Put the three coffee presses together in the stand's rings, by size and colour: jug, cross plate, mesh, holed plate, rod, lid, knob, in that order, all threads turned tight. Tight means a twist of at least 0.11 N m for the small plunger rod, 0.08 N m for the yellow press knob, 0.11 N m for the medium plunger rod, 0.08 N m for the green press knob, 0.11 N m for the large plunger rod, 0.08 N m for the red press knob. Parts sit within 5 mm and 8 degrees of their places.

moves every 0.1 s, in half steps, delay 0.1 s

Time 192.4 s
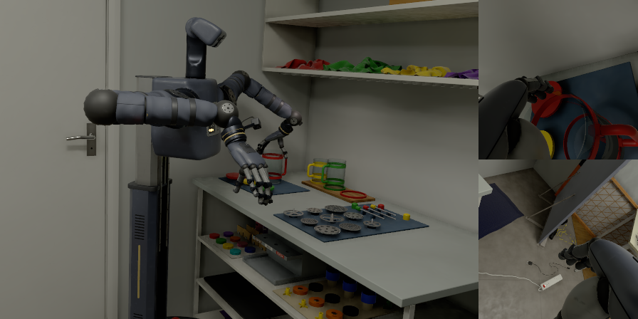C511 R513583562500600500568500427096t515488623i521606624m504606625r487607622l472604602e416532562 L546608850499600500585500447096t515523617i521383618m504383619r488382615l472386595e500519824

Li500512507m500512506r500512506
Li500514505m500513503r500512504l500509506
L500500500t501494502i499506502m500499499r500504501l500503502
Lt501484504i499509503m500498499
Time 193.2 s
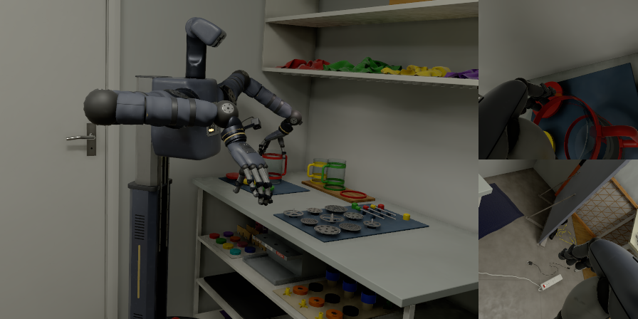C511 R513583562500600500568500427096t515488623i521606624m504606625r487607622l472604602e416532562 L546607850500600500585500447096t515512622i521387621m504396624r488396622l472397603e500519824

hold
hold
L501482498500502500500
L505464488500506500500
L517464459500520500500
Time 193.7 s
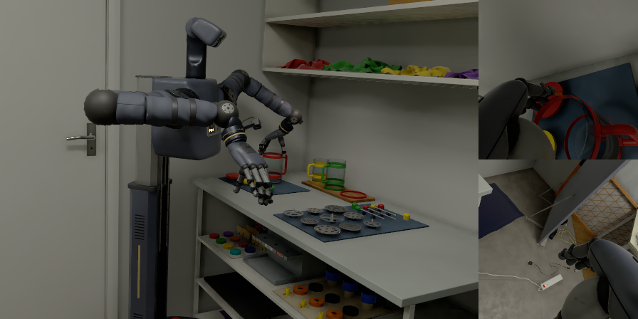C511 R513583562500600500568500427096t515488623i521606624m504606625r487607622l472604602e416532562 L546605849500600500584500446096t516511623i522386621m504395624r488396622l472397603e500518823

L529478423500538500500i499517505m500502500
L539488406500548500500
L545494403500552500500t498486503i499518506
L549498404500554500500
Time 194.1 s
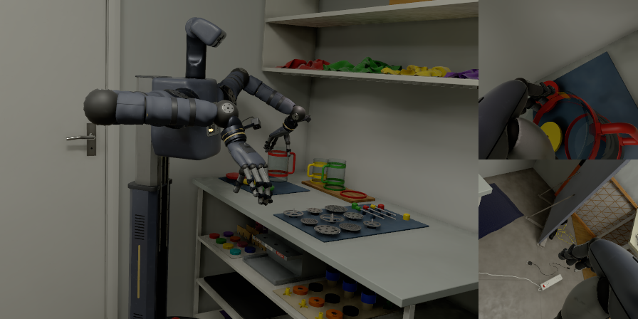C511 R513583562500600500568500427096t515488623i521606624m504606625r487607622l472604602e416532562 L553601833499600500565501424096t516511623i522385620m504395624r488396622l472397603e499516823

L550498406500556500500
L550496408498560499500
L553496411498560499500t501484503i499517504m500506501r500501500
L554498417500560500500t501481503i500508501m500509502r500505500l501503502
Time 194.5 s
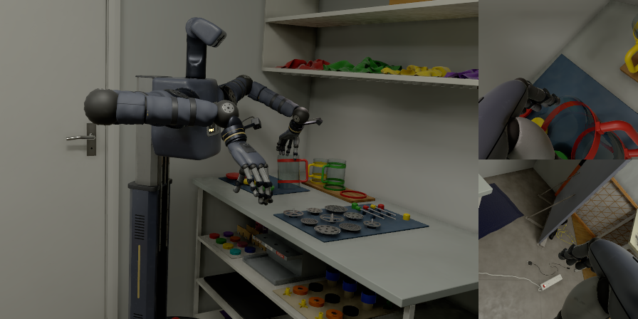C511 R513583562500600500568500427096t515488623i521606624m504606625r487607622l472604602e416532562 L565600813500600500526501404085t514501625i521406627m504396624r488396622l472397603e505524824

L556502425498560500500t501486502i500504500m500509502r500509500l501507503
L558504433498560499500t500510499i501489497m500500501r500503500l500502501
L559500437498560499500t500517497i501484496
L546498452498550499500i501483495l500499500
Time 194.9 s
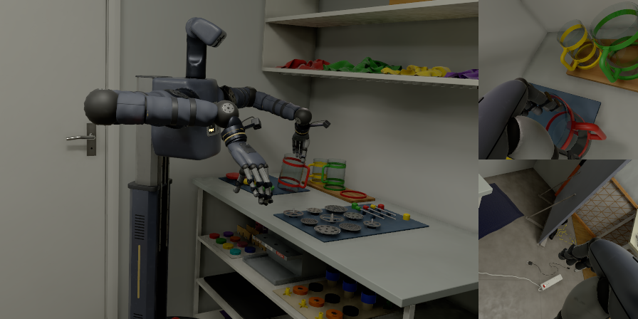C511 R513583562500600500568500427096t515488623i521606624m504606625r487607622l472604602e416532562 L578600797500600501481500402073t515495627i520411628m504403626r488402622l472402605e511536823

L521498476i501492497l500499500
L505500495500506500500i500496498
hold
hold
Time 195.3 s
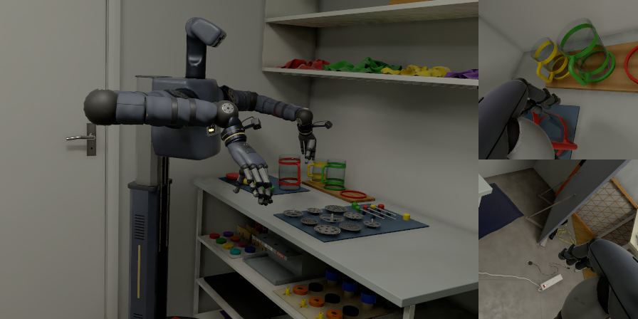C511 R513583562500600500568500427096t515488623i521606624m504606625r487607622l472604602e416532562 L582599792499600500465500406089t515506624i521403627m504400626r488400622l472401605e513541822

L500500500500500500500i500497498
hold
hold
hold
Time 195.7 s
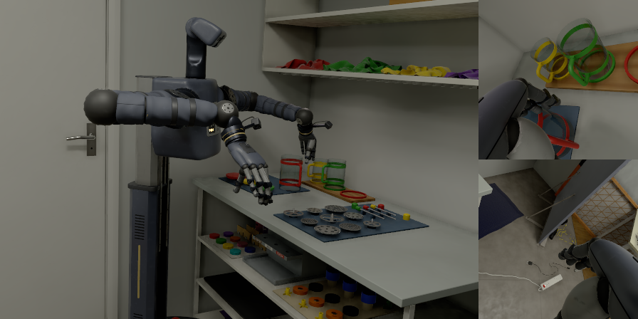C511 R513583562500600500568500427096t515488623i521606624m504606625r487607622l472604602e416532562 L582599792499600500465500406088t515506624i521405627m504400626r488400622l472401605e513541822

hold
L500496500t500501500i500494498m500498499r500498500l500498499
L500480500t500509497i500485495m500490498r500489498l500494496
L497462505500498500500t500517493i501477490m500485494r500482494l501488493
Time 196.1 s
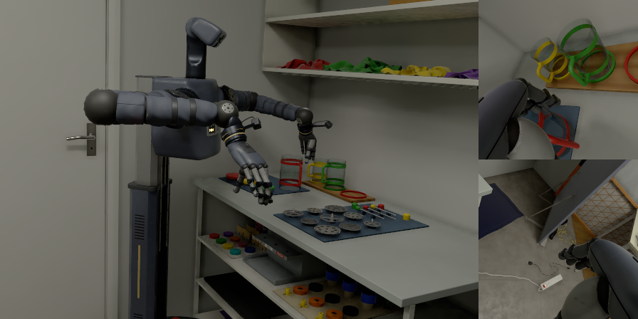C511 R513583562500600500568500427096t515488623i521606624m504606625r487607622l472604602e416532562 L582599792499600500465500406090t515506624i521404627m504399625r488399622l472400605e513541822

L485460524500492500500i501482492m500485494r500485494
L472470546500484500500t499510495i500488493r500492495
L459490569500476500500t500504498i500492495
L452508581500470500500i500493495l499496497
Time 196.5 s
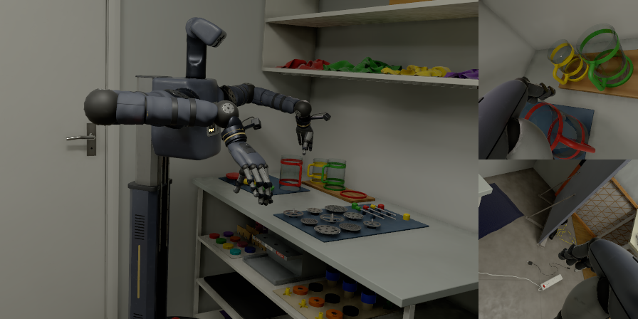C511 R513583562500600500568500427096t515488623i521606624m504606625r487607622l472604602e416532562 L578591799500600500473500404096t515523617i521387621m504383619r488383615l473391599e509533823

L455516579500472500500
L460514567500476500500l499496497
L471510550500482500500l499496497
L482506535500488500500
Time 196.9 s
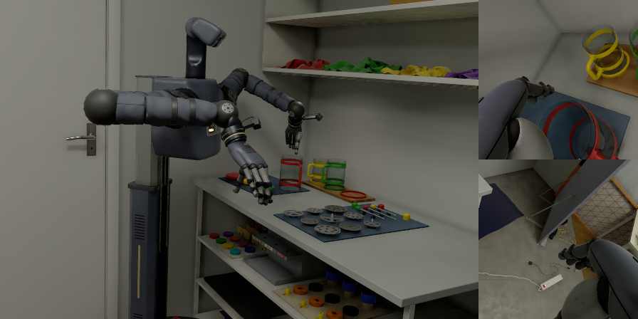C511 R513583562500600500568500427096t515488623i521606624m504606625r487607622l472604602e416532562 L568594815500600500492500400096t515523617i521384619m504383619r488382615l473388597e500517823

L490504519500494500500
hold
hold
hold
L500518498
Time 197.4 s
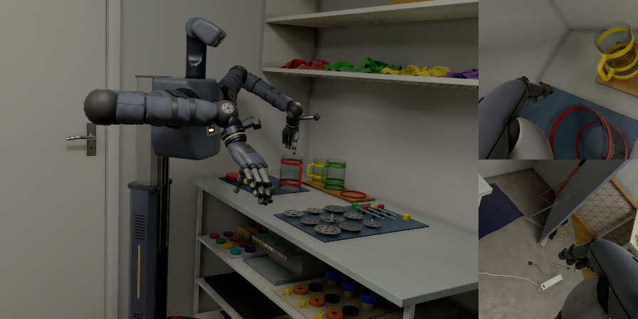C511 R513583562500600500568500427096t515488623i521606624m504606625r487607622l472604602e416532562 L567595819500600500496500400096t515524617i521384619m504383619r488382615l472386595e498514823

L500538498
L500546498
L502544500
L500536500
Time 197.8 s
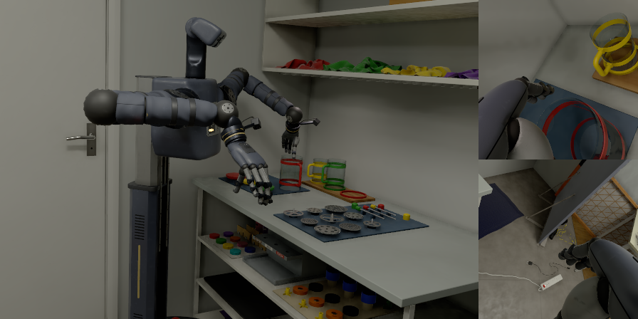C511 R513583562500600500568500427096t515488623i521606624m504606625r487607622l472604602e416532562 L567602818500600500496500400096t515524617i521384619m504383619r488382615l472386595e500517823

L500526500
L500514498
Li500496497
Li501496496
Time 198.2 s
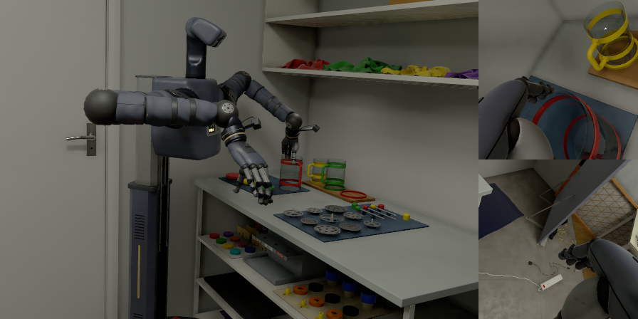C511 R513583562500600500568500427096t515488623i521606624m504606625r487607622l472604602e416532562 L567608818500600500496500400096t515524617i521383619m504383619r488382615l472386595e502520823

Li501495495
Lt500498501i500505502m500504502r500502502l500503503
Lt500487506i500516508m500512506r500511507l500511508
Li500514508m500512506
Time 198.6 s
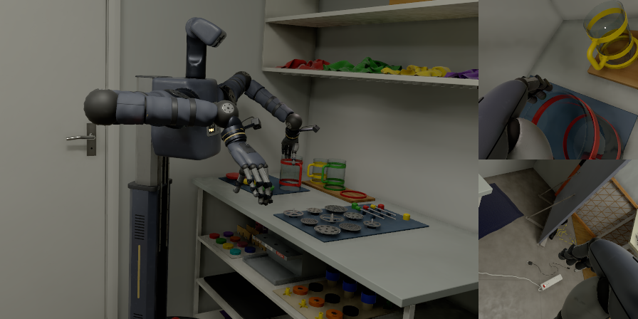C511 R513583562500600500568500427096t515488623i521606624m504606625r487607622l472604602e416532562 L567608818500600500496500400096t515523617i521380616m504383619r488383615l472386595e502520823

Li500515506m500512504r500512504l500509506
Lt501500500i500502501m501500500r500506501l500503502
Lt501490503i499507502m500498499
Lt501480505i499510503m500499500
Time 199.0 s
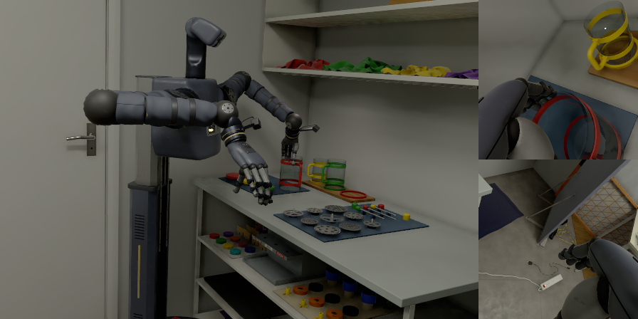C511 R513583562500600500568500427096t515488623i521606624m504606625r487607622l472604602e416532562 L567607818500600500496500400096t514518620i522391623m504396625r488396621l472397603e502520823

Lt501473505i499514504m500504500
Li499513504
Lt501478504i499518505m500505501r500502500l500502501
Li499518506m500506502
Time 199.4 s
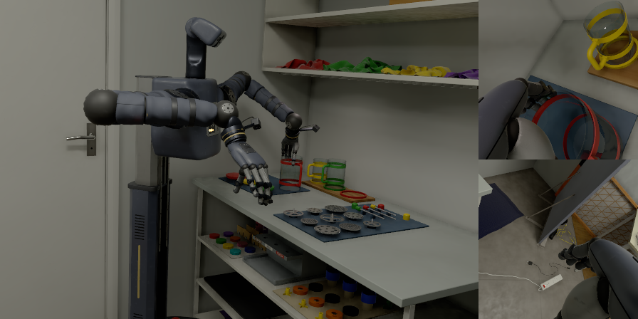C511 R513583562500600500568500427096t515488623i521606624m504606625r487607622l472604602e416532562 L567607818500600500496500400096t515509623i521390622m504395624r488396621l472397603e502520823

Lt500482503i499518506
hold
L500500500m500504500
L503482497498502500500
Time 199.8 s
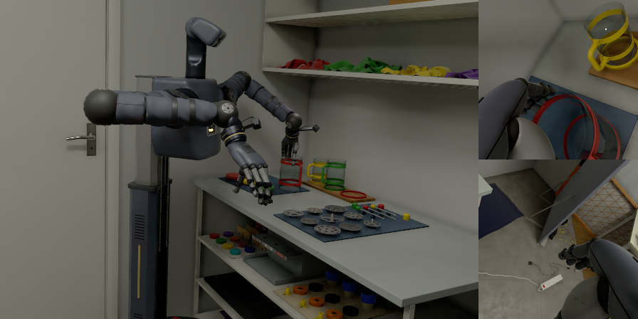C511 R513583562500600500568500427096t515488623i521606624m504606625r487607622l472604602e416532562 L567607818500600501496501400096t515511623i522386621m504396626r488398621l472399604e502520823

L510462491498508500500
L535462467500526500500
L562474440500546500500
L582486429500558500500t500481503i498523507
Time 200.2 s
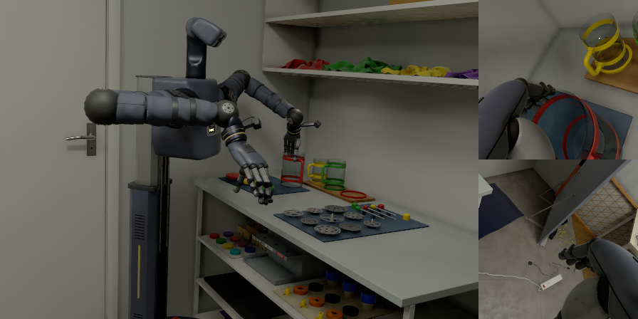C511 R513582562500600500568500427096t515488623i521606624m504606625r487607622l472604602e416532562 L570602815500600500487500401096t515511623i522386621m504395625r488398621l472399604e502519823

L591492435500562500500
L594494445500564498500
L598492454500564498500
L603490467500564498500
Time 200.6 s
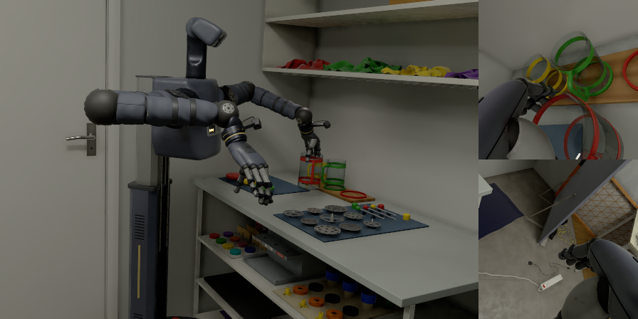C511 R513583562500600500568500427096t515488623i521606624m504606625r487607622l472604602e416532562 L589600801499600500445500417096t515511623i522388621m504395625r488398621l472399604e509532823

L608490478500564498500
L613490490500564498500
L613492500500562498500
L609490509500558498500
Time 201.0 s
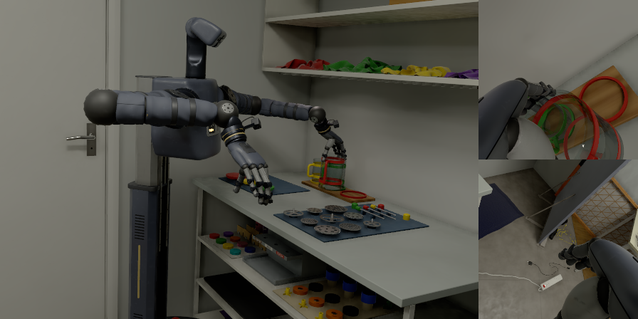C511 R513583562500600500568500427096t515488623i521606624m504606625r487607622l472604602e416532562 L612598797499600500412499452096t515510623i522388622m504395625r488398621l472399604e518548819

L600490515500552498500t499482503i499522507m501505501
L579492514499540496500
L554494512499526496500
L529494508500514498500
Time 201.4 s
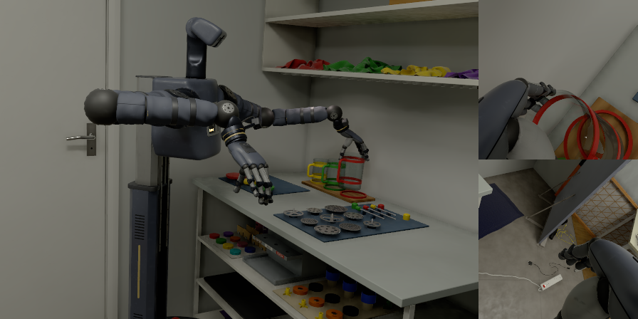C511 R513583562500600500568500427096t515488623i521606624m504606625r487607622l472604602e416532562 L633597799499600500401499488096t515511623i522387621m504395625r488398621l472399604e531559809

L509496502t499482503i498524507
hold
hold
L491508490501500496500
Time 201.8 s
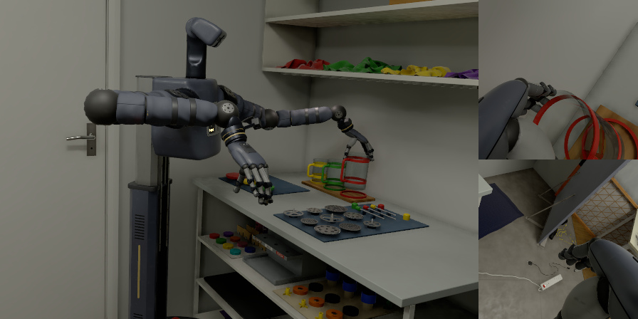C511 R513583562500600500568500427096t515488623i521606624m504606625r487607622l472604602e416532562 L637597800500600500400500495096t514511623i522388622m504395626r488398621l472399604e534559806

L485518479502500491500e476498522
L487524480t501483503i498524506e479498517
L491522490
L497522495
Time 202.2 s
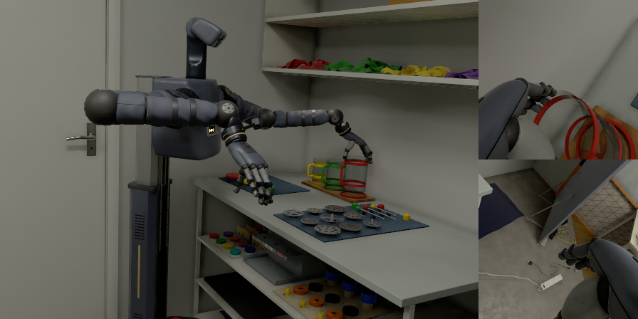C511 R513583562500600500568500427096t515488623i521606624m504606625r487607622l472604602e416532562 L635600797504600501400504495096t514511623i522389622m504395626r488398621l472399604e531559809

L500522498
L500514500
hold
hold
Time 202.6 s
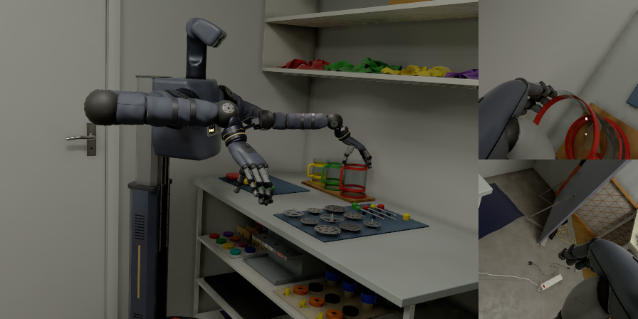C511 R513583562500600500568500427096t515488623i521606624m504606625r487607622l472604602e416532562 L635605797504600501400504495096t515511623i522391623m504396626r488398621l472399604e530561809

hold
Lt500487502i498516505m500504500
Lt500496501i499505502m500501500
Lt500501500i500500499m500499500r500499500l500499499
Lt499503500i500501500m500498500r500497500l500498498
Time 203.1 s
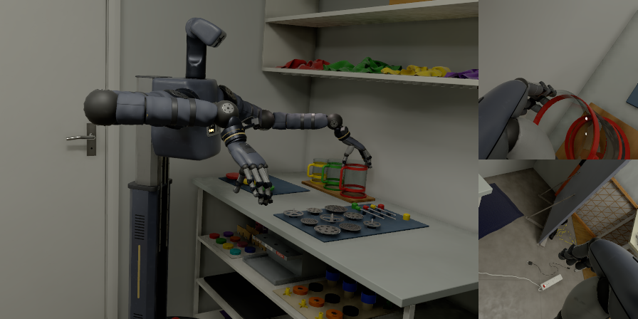C511 R513583562500600500568500427096t515488623i521606624m504606625r487607622l472604602e416532562 L635605797503600501400504495096t516510623i522388622m504395625r488398621l472399604e530561809

Lt499503499i500499499m500497499r500496500l500496498
Lt500502499i500497498m500496498r500495500l500495497
Lt500507496i499493495m500492495r500490496l500491494
Lt499507495i499493494l500495497
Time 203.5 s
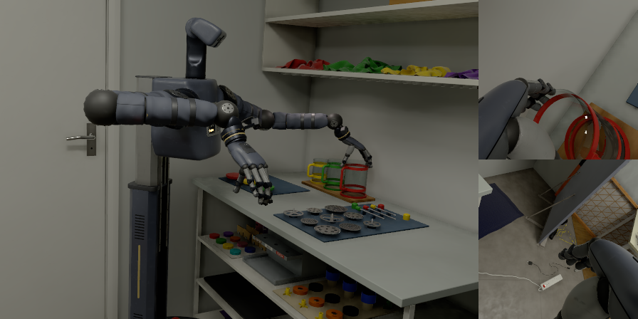C511 R513583562500600500568500427096t515488623i521606624m504606625r487607622l472604602e416532562 L635605797503600501400503495096t516517621i522386620m504391624r488394621l472395602e530561809

Li499496497m500497498l500497498
Lt499500499i500502501l499497497
L500500500t500497501i500506505l500498499
Li500506505
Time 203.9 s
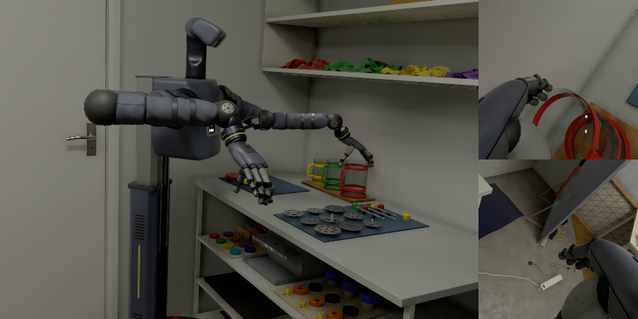C511 R513583562500600500568500427096t515488623i521606624m504606625r487607622l472604602e416532562 L635605797503600501400503495096t515523617i521381616m504386621r488386617l472391599e530561809

Lt501498501
Lt500499501
hold
Li500503500
L498498500
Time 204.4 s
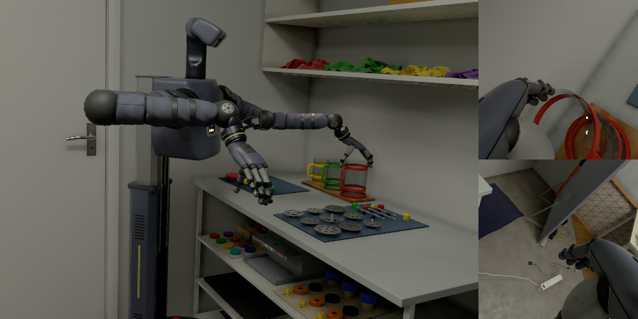C511 R513583562500600500568500427096t515488623i521606624m504606625r487607622l472604602e416532562 L635605797504600501400504495096t515520619i521386620m504386621r488386617l472389598e530561809

L500486500
L500472500
L500460500i500499500
L500454500
